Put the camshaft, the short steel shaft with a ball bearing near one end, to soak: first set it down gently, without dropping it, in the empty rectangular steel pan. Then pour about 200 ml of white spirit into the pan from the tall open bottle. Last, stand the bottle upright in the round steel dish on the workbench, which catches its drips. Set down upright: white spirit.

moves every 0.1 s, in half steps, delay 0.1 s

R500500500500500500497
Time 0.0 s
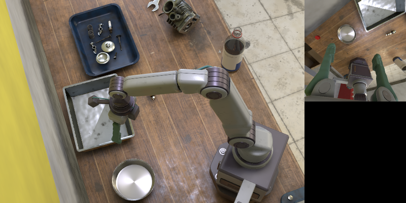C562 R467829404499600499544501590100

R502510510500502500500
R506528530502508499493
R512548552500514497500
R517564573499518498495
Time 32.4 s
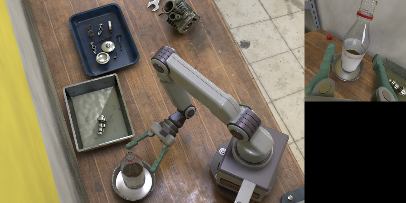C562 R476878396430526434431500572100

R531488530
R518494515
R506498505
hold
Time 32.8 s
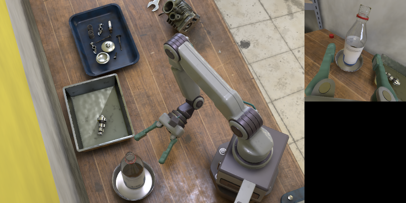C562 R481876402430526433431500572100

hold
hold
hold
hold
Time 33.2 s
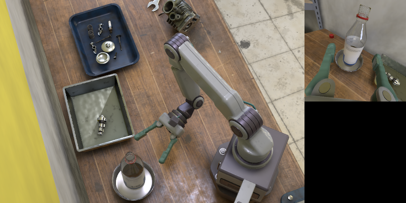C562 R481876402430526433431500572100

hold
hold
hold
hold
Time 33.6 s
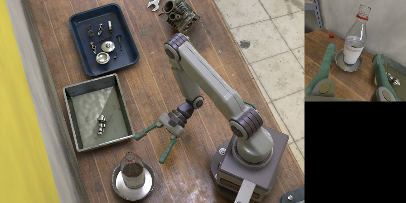C562 R481876402430526433431500572100

hold
hold
hold
hold
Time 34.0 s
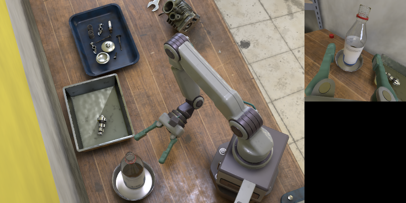C562 R481876402430526433431500572100

hold
hold
hold
hold
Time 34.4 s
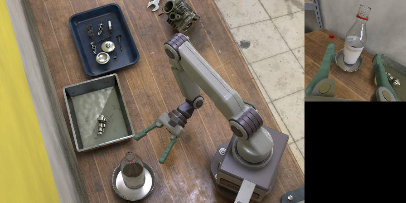C562 R481876402430526433431500572100

done
